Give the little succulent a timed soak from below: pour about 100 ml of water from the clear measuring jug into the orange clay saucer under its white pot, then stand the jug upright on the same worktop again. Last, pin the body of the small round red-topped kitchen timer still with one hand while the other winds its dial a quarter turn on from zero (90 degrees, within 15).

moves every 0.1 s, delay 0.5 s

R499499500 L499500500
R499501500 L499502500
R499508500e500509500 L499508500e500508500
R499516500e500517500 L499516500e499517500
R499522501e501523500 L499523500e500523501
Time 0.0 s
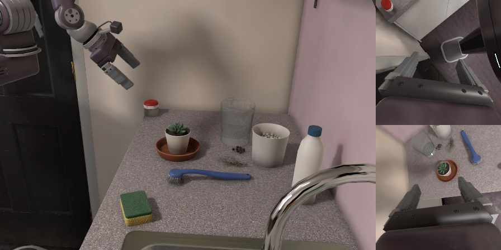C524 R464576493565573522493534406094e406469489 L354568578533590472423509437094e306462560

R499525501e503525499 L499526501e502524503
R499524500e502524499 L499525501e501523502
R499523500e501523499 L499523500e500522500
R499521500e500522500 L498521500e499522499
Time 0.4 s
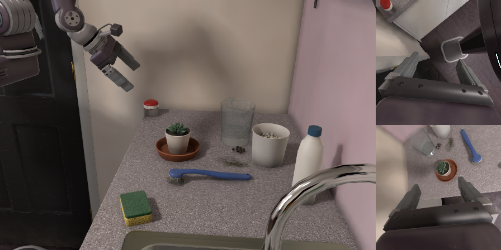C524 R464578493565573522493534406094e406470489 L354569578533590472423509437094e307463560

R499520500e499522501 L498520500e499522499
R498519500e497521501 L499519500e499521498
R499514500e495517502 L499515500e497519496
R499506500
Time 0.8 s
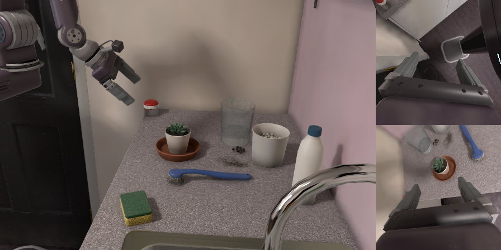C524 R464590493565573522493534406094e407480489 L354581578533590472423509437094e307473561

hold
R499499500
hold
hold
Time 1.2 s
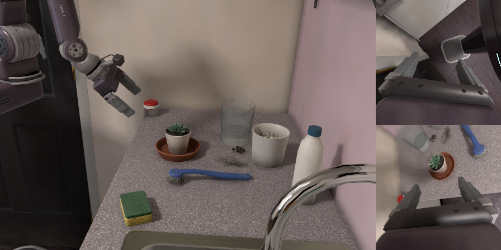C524 R464599493565573522493534406094e407490489 L354590578533590472422509437094e307482561

R503499502500498499460 L503501498499499499488
R509498505500496499460 L508503496499498498500
R518498509500493498460 L518505492498496496500
R526498513501489497482 L527507489496494493500
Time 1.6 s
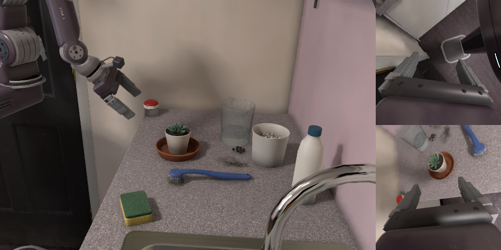C524 R464599493565573522493534406094e406492489 L354591578533590472423509437094e306485560

R536497518501485496500 L538509487494492491500
R543497522500482496500 L546511486493491489500
R547498525498481496500 L550512486493490488500
R547499527497480497500 L552512488493489487500
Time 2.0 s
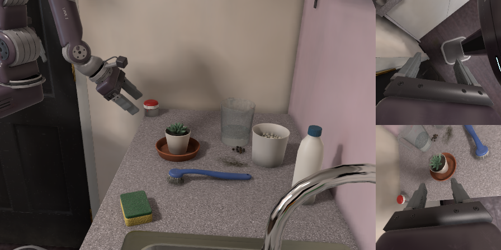C524 R466599494565572524496534406061e407492489 L355591577535589471424510436082e307485560

R546500527496480498500 L552512491493488486500
R545501527495481498500 L552511494492488486500
R545503527493481497500 L553511497492489486500
R545504527490482497500 L553512501493489487500
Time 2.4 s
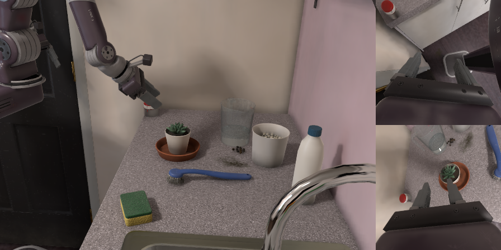C524 R483598502561569539520534408043e417496489 L373596570550581469433513426082e315490563

R545505527488484497500 L553511504493488487500
R545505527487486496500 L553511507492488486500
R543505525487488495500 L552511510492488486500
R539504522488490495500 L551511512493489487500
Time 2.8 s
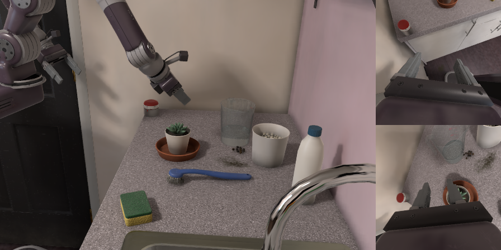C524 R504599513550571550546527416043e431503492 L396602566568567470449514415082e326500565

R532502517489493495500 L550510515493489487500
R525501513491495495500 L549509517493489487500
R516500509494497496500 L545508518494489488500
R509499505496499497500 L540507517495490490500
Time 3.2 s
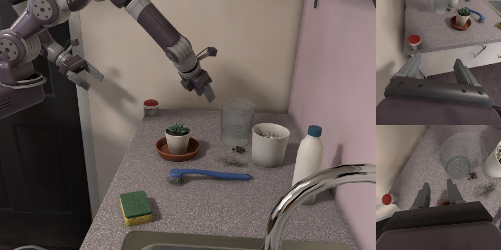C524 R523602525541578547566511425043e443513498 L419608568583551476466511407082e339515567

R504498502 L532506515496492491500
L525504512496494493500
L516502509497495495500
L509500506
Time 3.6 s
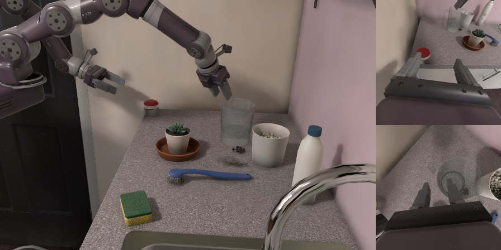C524 R536604532541583539573496432043e450524505 L441613574593533485482506402082e350532568

L504499503500498498500
hold
hold
hold
